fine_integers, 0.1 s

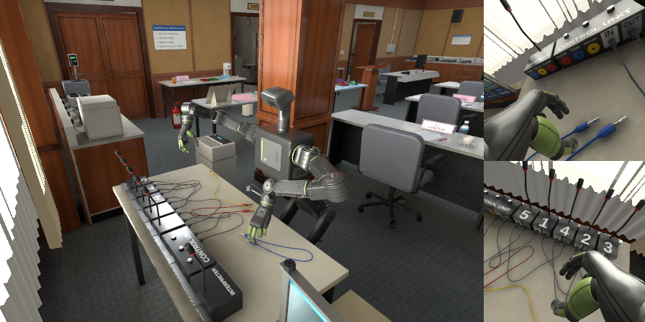R 383 -341 1078, -34 36 -87, 93 0 -37, 44, tips 15 17 124, 24 76 125, 7 77 125, -10 41 66, -21 39 60. L 378 250 853, 1 -3 -100, -91 -42 1, 44, tips 15 -17 125, 24 -77 125, 6 -76 125, -10 -40 66, -22 -39 60. Base. Camera 983 1023 1642, -52 -75 -40, -82 57 0
38311,-34093,107826,-19220,-17825,70,4434,1498,1719,12424,2353,7639,12548,653,7668,12521,-951,4056,6592,-2132,3926,5952,37785,24981,85307,26343,-16743,306,4409,1530,-1723,12479,2376,-7660,12490,603,-7604,12523,-977,-4010,6635,-2169,-3865,5998,0,0,0

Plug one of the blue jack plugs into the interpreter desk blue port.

38297,-34089,107831,-19224,-17832,59,4475,1497,1656,12387,2356,7635,12550,606,7719,12514,-953,4059,6607,-2111,3929,5953,37766,25025,84922,26321,-16886,378,4360,1541,-1731,12481,2373,-7665,12487,586,-7589,12512,-977,-4013,6637,-2151,-3861,6003,-16,5,1
